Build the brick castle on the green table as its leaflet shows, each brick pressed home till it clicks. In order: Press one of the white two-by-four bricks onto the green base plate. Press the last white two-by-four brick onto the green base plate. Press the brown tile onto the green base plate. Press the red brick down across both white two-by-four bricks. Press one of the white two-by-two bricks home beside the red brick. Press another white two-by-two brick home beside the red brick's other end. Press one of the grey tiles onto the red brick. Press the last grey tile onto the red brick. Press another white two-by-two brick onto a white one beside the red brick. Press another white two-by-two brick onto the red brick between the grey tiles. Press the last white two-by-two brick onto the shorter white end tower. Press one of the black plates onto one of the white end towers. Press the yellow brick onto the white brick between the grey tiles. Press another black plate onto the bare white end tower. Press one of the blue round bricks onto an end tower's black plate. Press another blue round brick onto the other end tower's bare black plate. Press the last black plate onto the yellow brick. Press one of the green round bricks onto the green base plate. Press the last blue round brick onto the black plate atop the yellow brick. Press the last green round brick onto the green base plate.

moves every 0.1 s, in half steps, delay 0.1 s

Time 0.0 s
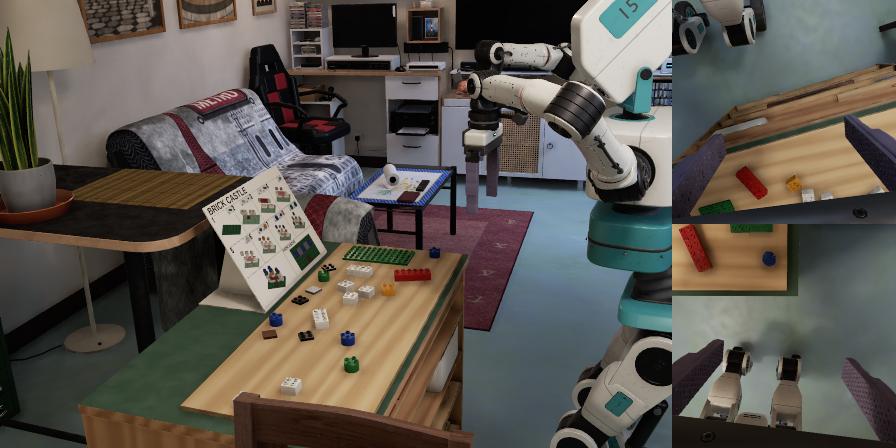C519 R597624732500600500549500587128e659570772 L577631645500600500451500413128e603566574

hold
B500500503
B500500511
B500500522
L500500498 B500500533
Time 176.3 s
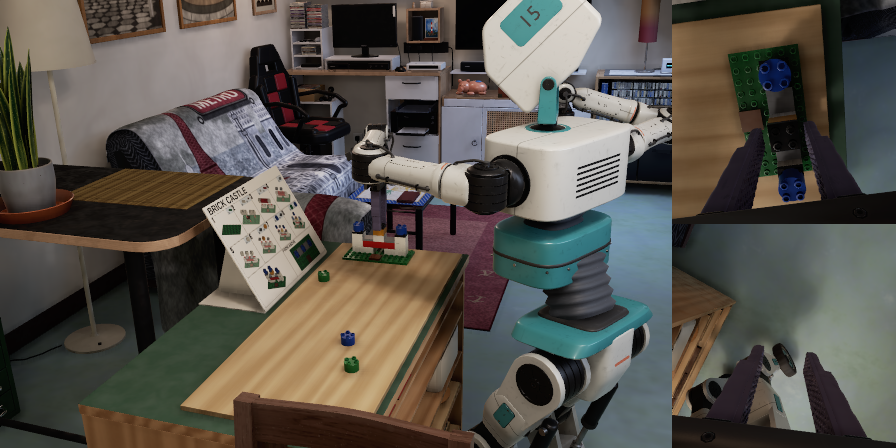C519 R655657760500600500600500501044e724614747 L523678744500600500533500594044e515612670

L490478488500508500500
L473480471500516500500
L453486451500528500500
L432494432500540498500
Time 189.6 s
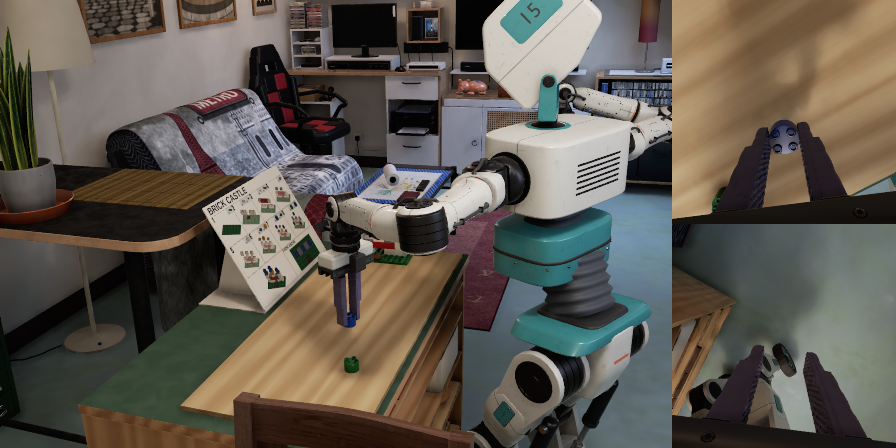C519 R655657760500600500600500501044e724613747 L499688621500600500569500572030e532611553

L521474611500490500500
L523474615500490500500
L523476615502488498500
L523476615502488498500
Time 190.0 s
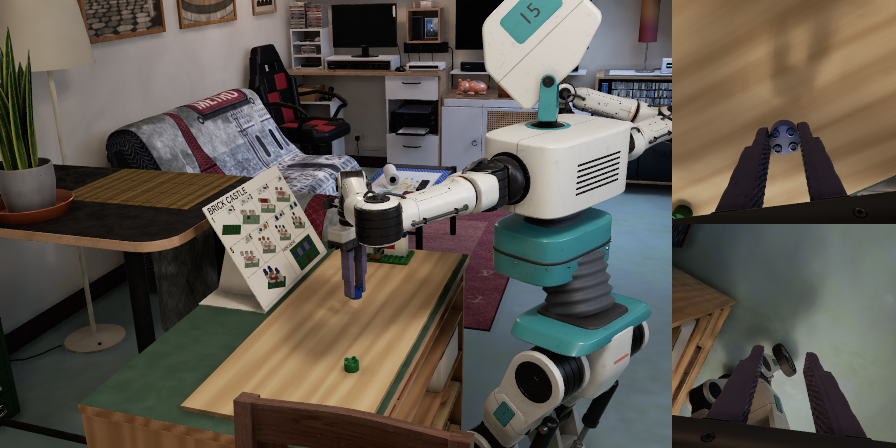C519 R655657760500600500600500501044e724613747 L503682645500600499563501577030e514612568

L523476617502488500500
L523478617502488500500
Re500502500 L523482615500488500500e459492621
L523484615500488502500
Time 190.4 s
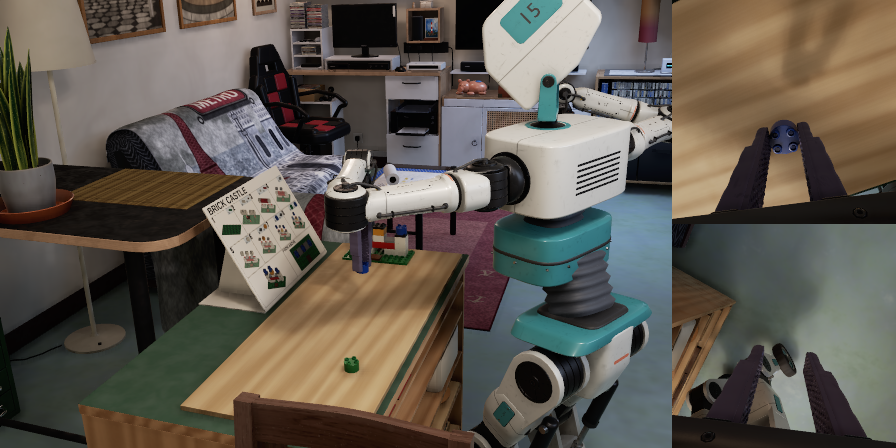C519 R655657760500600500600500501044e724613747 L509677671501600500556500583030e500614594

L523482615502490502500
L523484615502490500500
L523486615502488500500
L523488615502488500500
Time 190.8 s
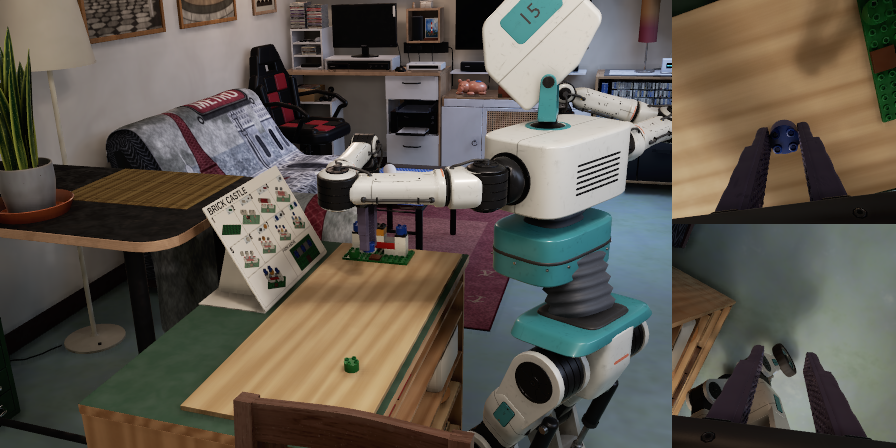C519 R655657760500600500600500501044e724613747 L514673697500600499548501588030e495612621

L521492615504490502500
L521494617504490502500
L521496615502488500500
L521498613502488500500
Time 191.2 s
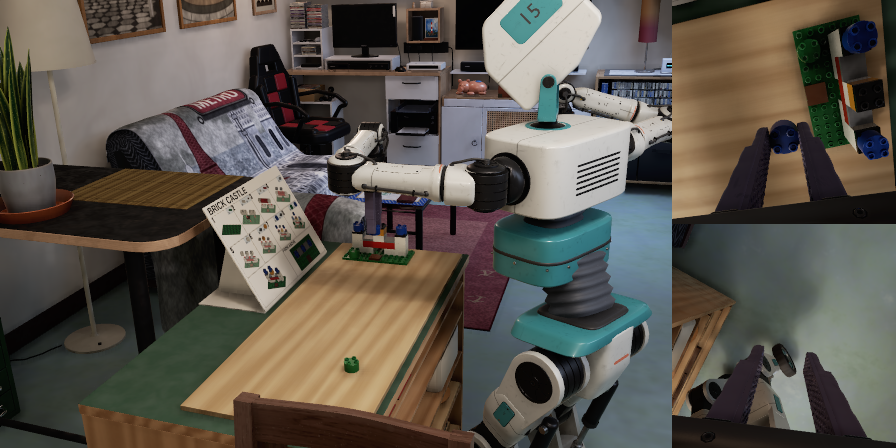C519 R655657760500600500600500501044e724613747 L519671722501600499541501591030e501611647

L519500602502490502500
L514502582502492502500
L505504552
L501506526504498502500
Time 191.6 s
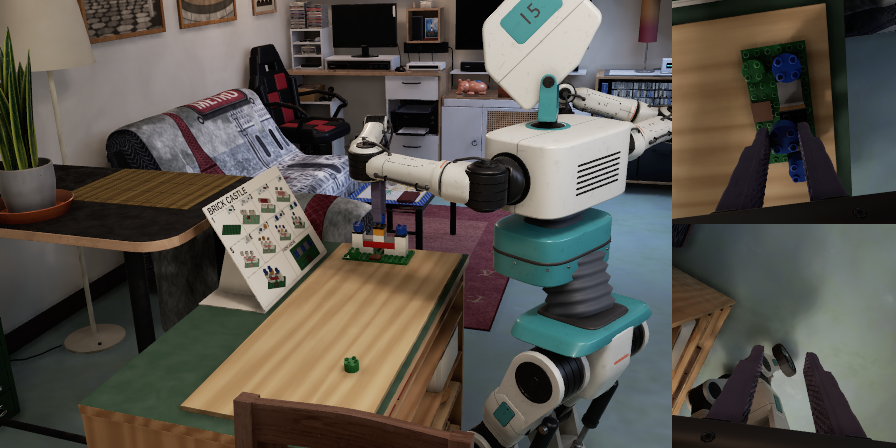C519 R655657760500600500600500501044e724613747 L523671742501600499534501594030e513610668

L498504510
L498502502
hold
hold
hold
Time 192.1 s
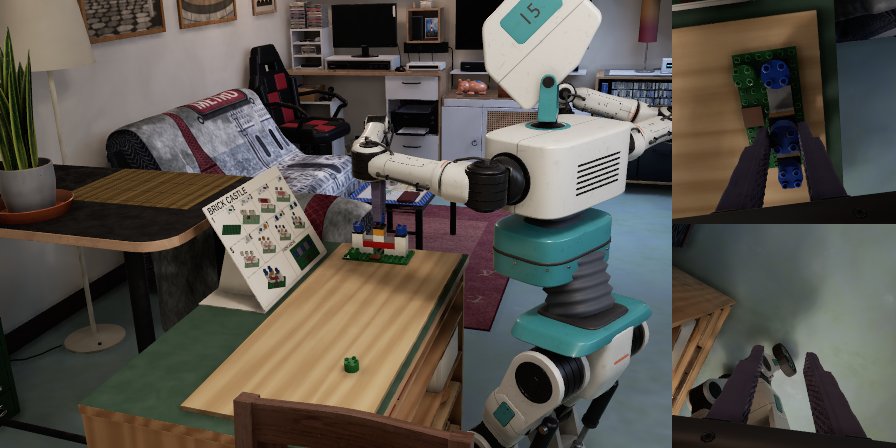C519 R655657760500600500600500501044e724613747 L523672745500600500533500594030e515610670

L500504498
L498506498
L498506500
L500506500
L500508500
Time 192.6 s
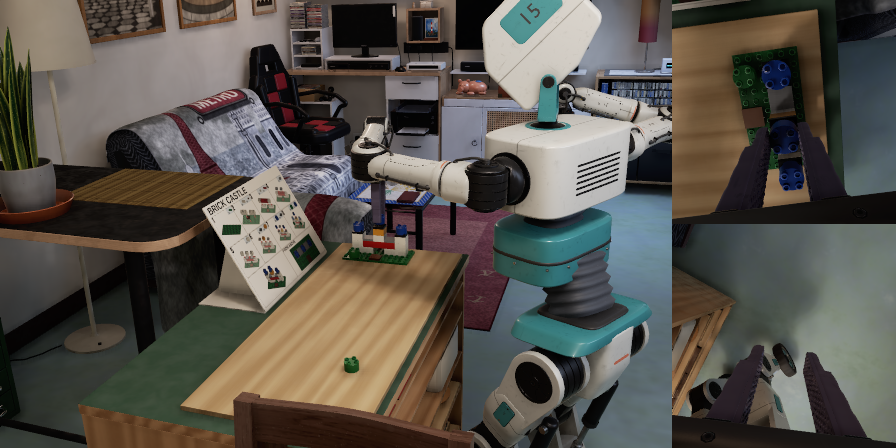C519 R655657760500600500600500501044e724613747 L523673744500600500533500594030e515610670

L500508500
L500510500
L500516500
L498520500
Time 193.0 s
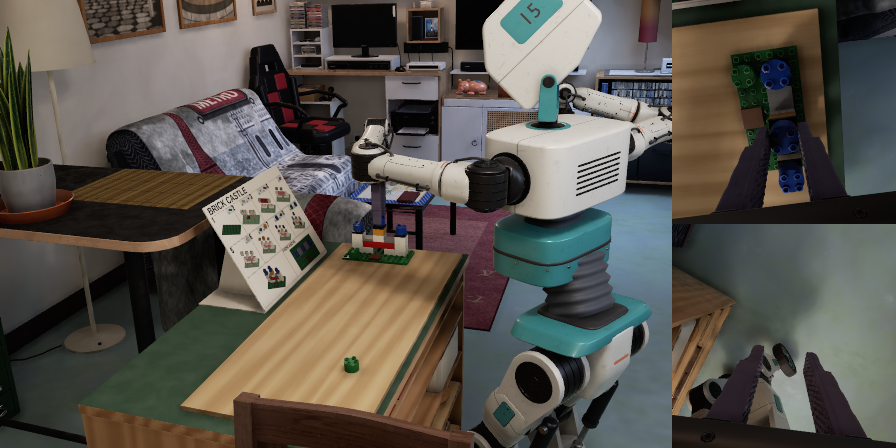C519 R655657760500600500600500501044e724613747 L523674744500600501533500594030e514611670

L498520500
hold
hold
L500510500
L500504500
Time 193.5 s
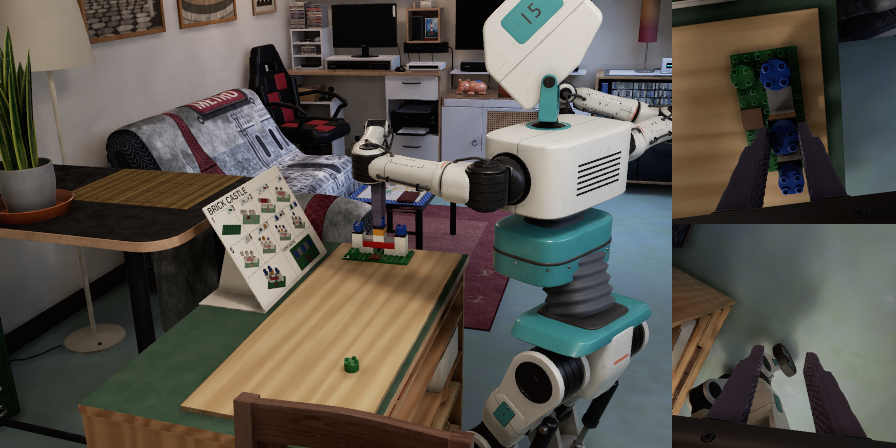C519 R655657760500600500600500501044e724613747 L523675744500600501533500594030e515611670

L498502498
hold
L500502500
L500502500
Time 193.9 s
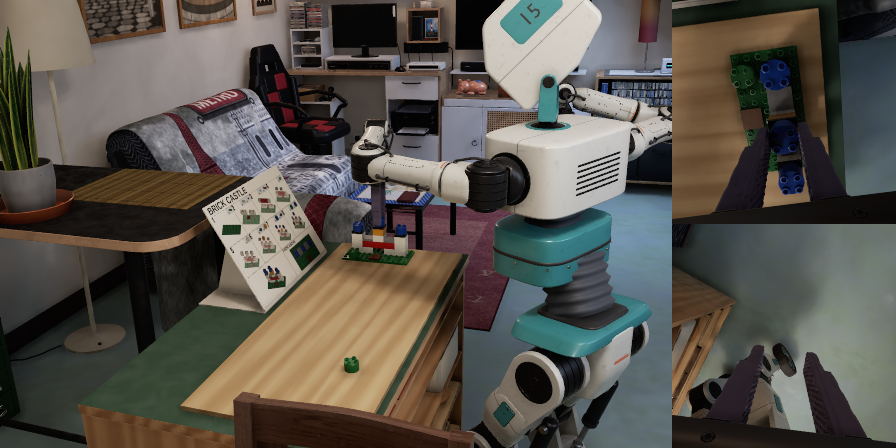C519 R655657760500600500600500501044e724613747 L523675744500600500533500594030e514611670

L500502500498502500514
hold
L500502500500500500500
hold
L500498500
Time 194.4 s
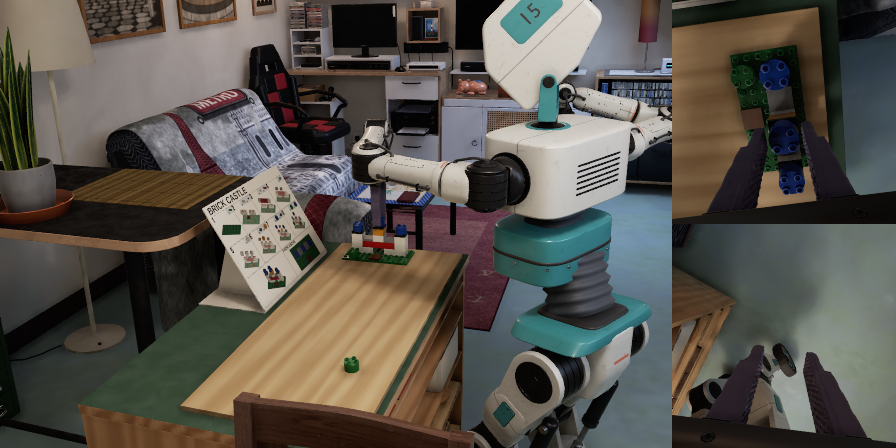C519 R655657760500600500600500501044e724613747 L523675744500600500534500594044e515611670

L500482498
L498468494500502500500
L493466474500506500500
L489474448500512500500
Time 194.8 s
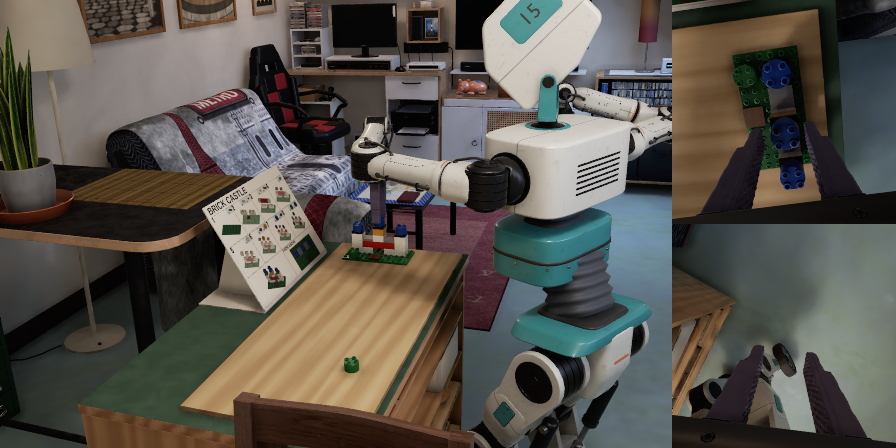C519 R655657760500600500600500501044e724613747 L523671744500600500534500594044e514610669

L480484417500520500500
L473490395500526500500e443492405
L471496385498528498500
L473502379498528498500
